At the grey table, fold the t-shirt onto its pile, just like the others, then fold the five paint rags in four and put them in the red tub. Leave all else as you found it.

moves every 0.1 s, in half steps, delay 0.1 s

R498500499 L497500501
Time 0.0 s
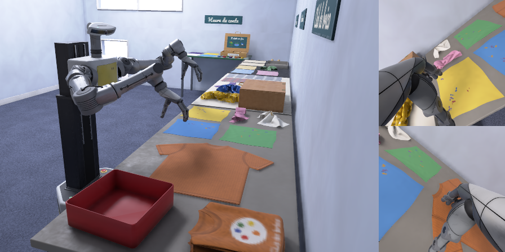C519 R482619611500600500596500471103t509490633i525612635m507613635r489613631e391590565 L502596750500600500404500529104t509510633i525388635m507387635r489387631e451583835

R494488493500508500500
R489472483500522500500
R487460478500530500500
R486456475500532500500
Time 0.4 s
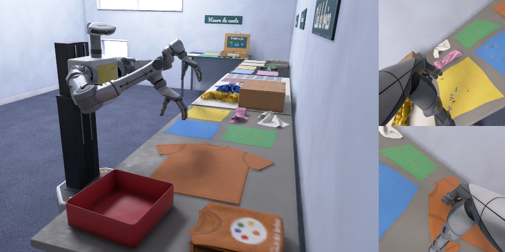C519 R480614608500600500591500458103t509490633i525612635m507613635r489613631e391586565 L502596750500600500404500529104t509510633i525388635m507387635r489387631e451583836

R488454476498530499500 L498502499
R488456476498530499500
R486456475499532502500
R486456475499532502500
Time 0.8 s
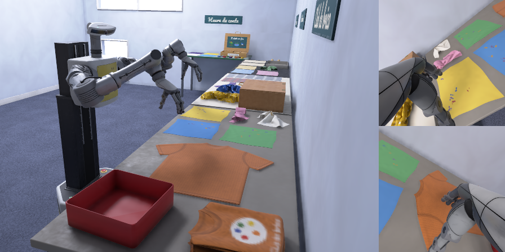C519 R478604602500600500579500438103t509490633i525612635m507613635r489613631e393580565 L502596750500600500404500529104t509510633i525388635m507387635r489387631e452583835

R486456475500532500500e507456505
R486456475500532500500e502442505
R486456475499532502500e503438508
R486456475497532501500e505442510
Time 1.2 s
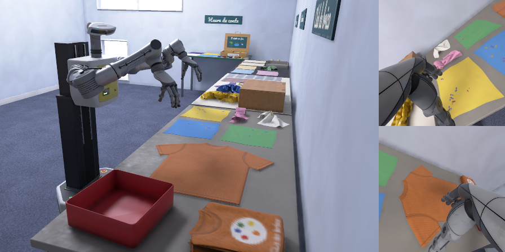C519 R475594597500600501562500421103t509490633i525612635m507613635r489613631e393569566 L502596750500600500404500529104t509510633i525388635m507387635r489387631e452583835

R486456475498530499500e503448510
R486456475500530500500e504448512
R486456475500532500500e502450511
R486456475500532500500e505452515
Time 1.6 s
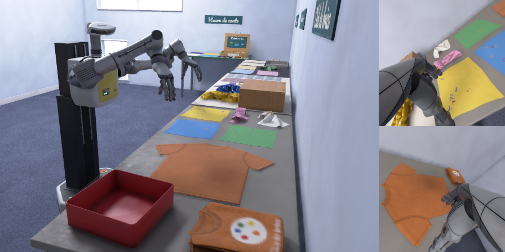C519 R473586592500600500544500410103t509490633i525612635m507613635r489613631e392561568 L502596750500600500404500529104t509510633i525388635m507387635r489387631e452583835

R488456476500530500500e503448516
R488458476497530501500e499440519
R486456475497532501500e495430524
R486456475500532500500e493430525
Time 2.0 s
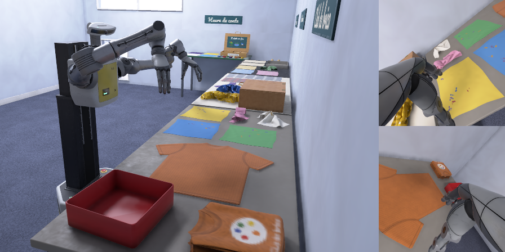C519 R471575586500600500519500402103t509490633i525612635m507613635r489613631e391546572 L502596750500600500404500529104t509510633i525388635m507387635r489387631e452583835

R488466481500524500500e495450519
Re499472513
hold
R498502499
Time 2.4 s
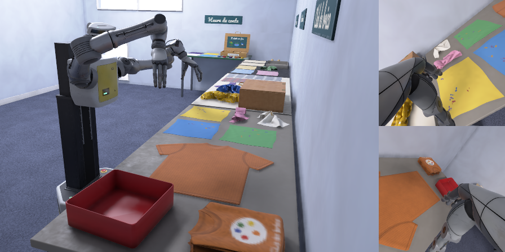C519 R469571584500600500508500400103t509490633i525612635m507613635r489613631e390538574 L502596750500600500404500529104t509510633i525388635m507387635r489387631e452583835

hold
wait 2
R496502500
hold
hold
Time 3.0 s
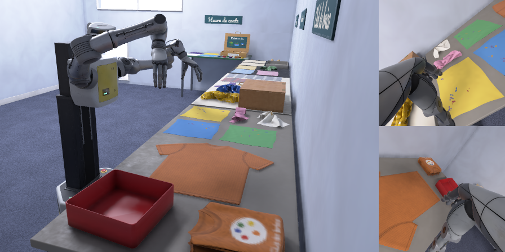C519 R469571584499600500509500400103t509490633i525612635m507613635r489613631e390538574 L502596750500600500404500529104t509510633i525388635m507387635r489387631e452583835

hold
B501498500
B502492500
R498502499 B504484500
B505476500
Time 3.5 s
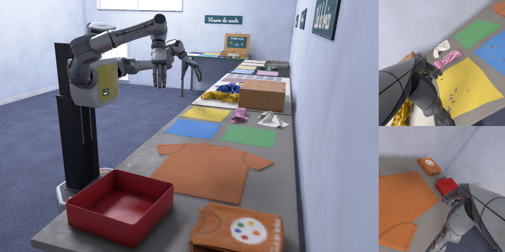C519 R469570582499600499509500400103t509490633i525612635m507613635r489613631e389538571 L502597749500600500404500529104t509510633i525388635m507387635r489387631e451583832

B507469500
B509462500
B511455500
B513449500
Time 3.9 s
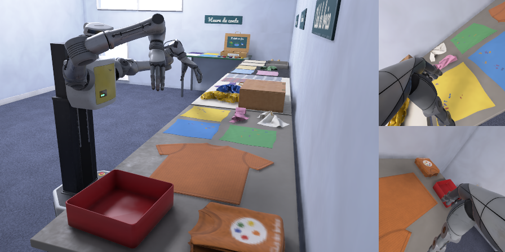C519 R468571567499600500509500400103t509490633i525612635m507613635r489613631e388539554 L501596734500600500404500530104t509510633i525388635m507387635r489387631e450583816

B514444500
B515439500
B515436500
B516433500
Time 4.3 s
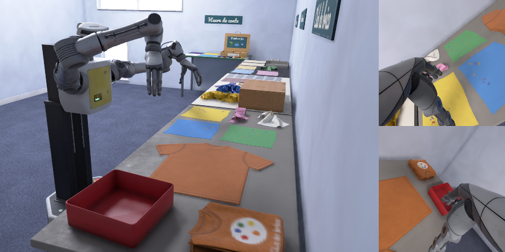C519 R467571541499600500509500400103t509490633i525612635m507613635r489613631e387538528 L500596708500600500404500529104t509510633i525388635m507387635r489387631e449583789

B517431500
B517430500
B517430499
B517431499
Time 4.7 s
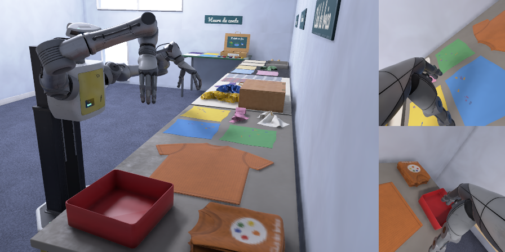C519 R465571511499600500509500400103t509490633i525612635m507613635r489613631e385538497 L498596677500600500404500529104t509510633i525388635m507387635r489387631e447583759

B516433500
B515435500
B515439500
B514444500
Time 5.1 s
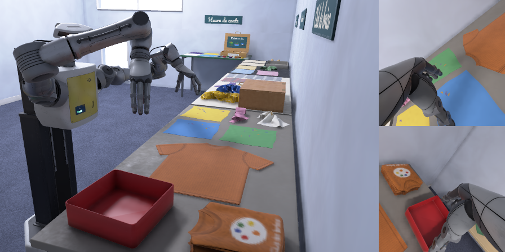C519 R463571485499600500509500400103t509490633i525612635m507613635r489613631e383538475 L496596651500600500404500530104t509510633i525388635m507387635r489387631e446583736

B512449500
B511455500
B510461500
B508468500
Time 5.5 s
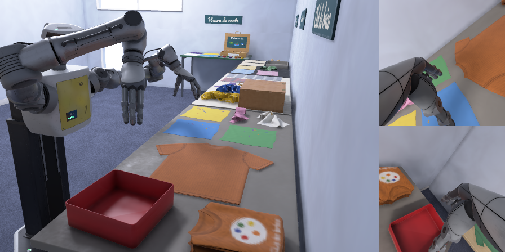C519 R461571459500600500509500400103t509490633i525612635m507613635r489613631e382538448 L495596626500600500404500530104t509510633i525388635m507387635r489387631e444583709

B505476500
B504484500
B502492500
hold
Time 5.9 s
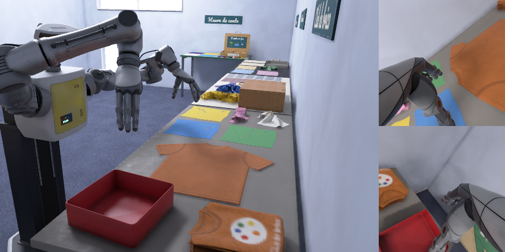C519 R461571450500600500509500400103t509490633i525612635m507613635r489613631e381538440 L494596616500600500404500530104t509510633i525388635m507387635r489387631e443583702

hold
hold
hold
hold
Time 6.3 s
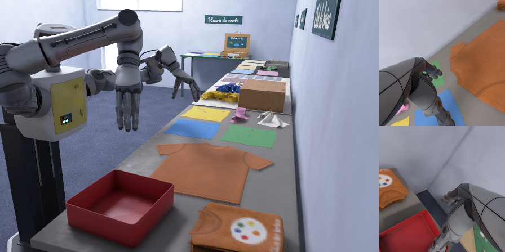C519 R461571450500600500509500400103t509490633i525612635m507613635r489613631e381538440 L494596617500600500404500530104t509510633i525388635m507387635r489387631e444583702

hold
L497502501
Re504494500 Le503496499
R497502501
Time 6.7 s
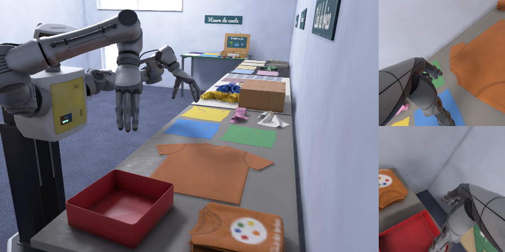C519 R461571450499600500509500400103t509490633i525612635m507613635r489613631e381538440 L494596617500600500404500530104t509510633i525388635m507387635r489387631e443583702

Re503488499 Le500492500
Re503486497 Le500490500
Re503484497 Le497486501
Re503484497 Le497488501
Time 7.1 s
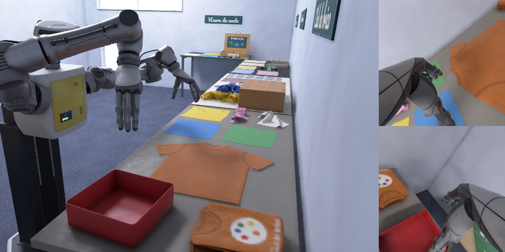C519 R461571450499600500509500400103t509490633i525612635m507613635r489613631e381535439 L494596617500600500404500530104t509510633i525388635m507387635r489387631e442581703

Re503482497 Le497486501
Re504478495 L498502499e497484501
Re504478495 Le497484501
R498502499e504476495 Le496484500
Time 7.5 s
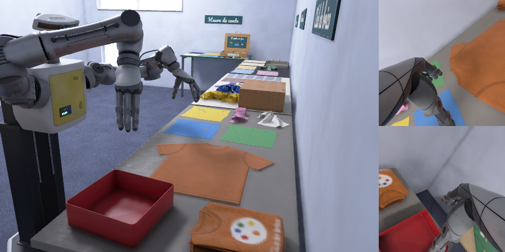C519 R461571450499600500509500400103t509490633i525612635m507613635r489613631e381532438 L494596617500600500404500530104t509510633i525388635m507387635r489387631e441578703

Re504476495 Le496482500
Re504474495 L497502501e495482502
Re504474495 Le496482500
Re506474496 Le496482500
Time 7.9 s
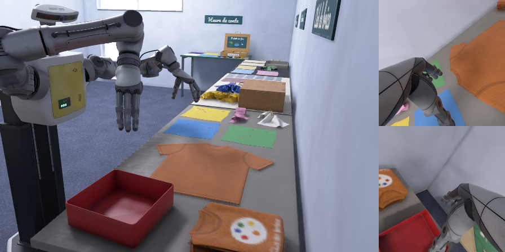C519 R461571450499600500509500400103t509490633i525612635m507613635r489613631e381527437 L494596617500600500404500530104t509510633i525388635m507387635r489387631e440575704

Re506474496 Le496482500
Re505474498 Le496482499
Re505476498 Le496484499
Re505478498 Le496484499
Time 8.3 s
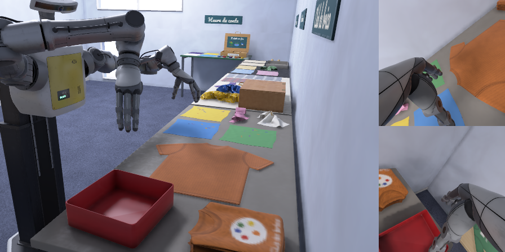C519 R461571450499600500509500400103t509490633i525612635m507613635r489613631e382521436 L494597616500600500405500530104t509510633i525388635m507387635r489387631e438571705

Re505478498 Le496486499
Re507478498 Le497486497
Re507478498 Le495486496
Re507476498 Le494484498
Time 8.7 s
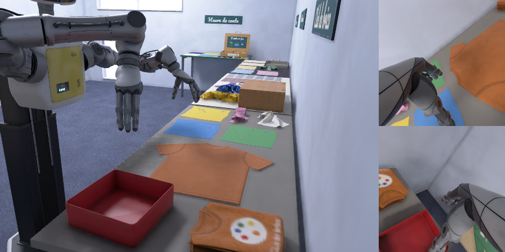C519 R461571450499600500509500400103t509490633i525612635m507613635r489613631e382516435 L494597617500600500404500530104t509510633i525388635m507387635r489387631e436567705

Re507476498 Le494484498
Re507476498 Le495484496
R497500501e507476498 L497500501e495482496
Re507478498 Le495482496
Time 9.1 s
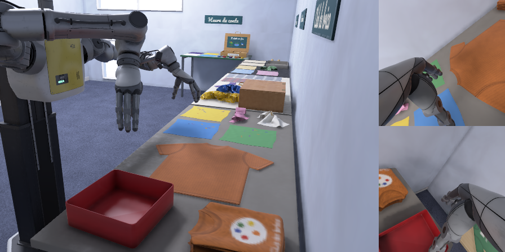C519 R461571450499600500509500400103t509490633i525612635m507613635r489613631e383510434 L494596617500600500404500530104t509510633i525388635m507387635r489387631e434563705

Re507478498 Le495484496
Re506482500 Le498488495
R498500499e506488500 L498500499e500490496
R498498499e504490500 Le500492496
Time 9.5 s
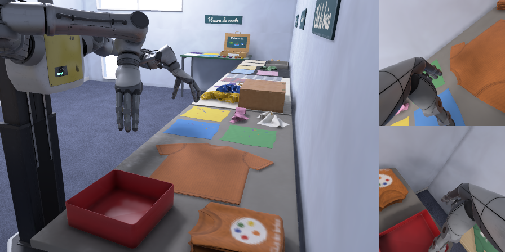C519 R461571450499600500509500400103t509490633i525612635m507613635r489613631e384507434 L494597617500600500404500530104t509510633i525388635m507387635r489387631e432561705

Re506490502
L497500501
hold
hold
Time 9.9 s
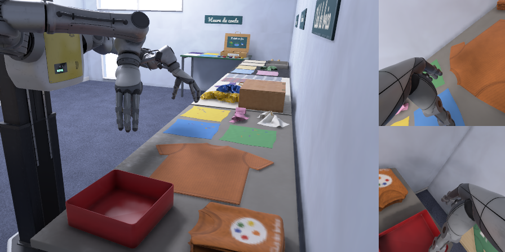C519 R461571450499600500509500400103t509490633i525612635m507613635r489613631e384506434 L494596617500600500404500530104t509510633i525388635m507387635r489387631e432560705

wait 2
R496504505502500501500
R496510516506500500500
R496520528513500501500e506506500
R494530543521500501500e506506500
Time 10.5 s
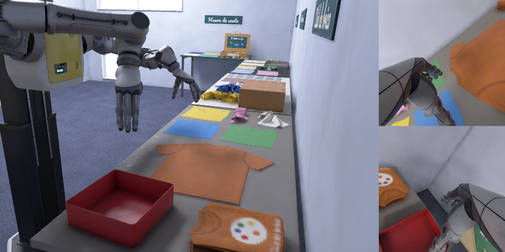C519 R461572452499600503509503400103t509490633i525612635m507613635r489613631e384507434 L494596617500600500404500530104t509510633i525388635m507387635r489387631e432560705

R491536557527500502500e511504504
R490540571533502502500e511508504
R486542587542506503500e508514501
R483542601550510504500e510518502
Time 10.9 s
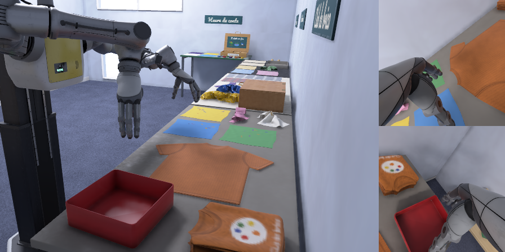C519 R459579464498598520508521402103t509490633i525612635m507613635r489613631e386508434 L494596617500600500404500530104t509510633i525388635m507387635r489387631e432560705

R481538613554516505500e512520502
R481530623558520509500e514522503
R483520628564528511500e512524502
R487508630567536515500e510524502
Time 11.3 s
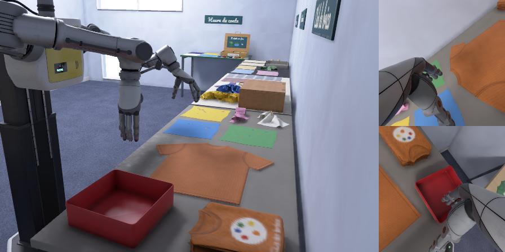C519 R456587493498580560493560420103t509490633i525612635m507613635r489613631e389513435 L494596617500600500404500530104t509510633i525388635m507387635r489387631e432560705

R496496629569544520500e512530502
R505486622570552524500e515534506
R519480608570560531500e513532505
R534478590567568538500e511536504
